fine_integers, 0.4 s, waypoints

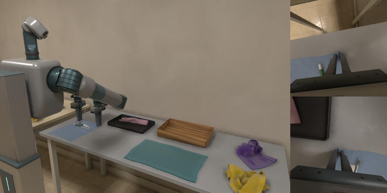R 591 52 813, 0 0 -100, -100 5 0, 16. L 597 278 813, 0 0 -100, 100 -5 0, 16. Base. Camera -642 -1046 1532, 85 45 -28, 47 -88 1
59107,5244,81331,-21682,22691,19,1625,59739,27808,81322,22723,21668,20,1619,0,0,0

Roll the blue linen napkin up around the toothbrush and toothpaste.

58662,5258,81226,-21676,22694,23,826,59114,27828,81098,22788,21724,-19,823,-10,-17,3
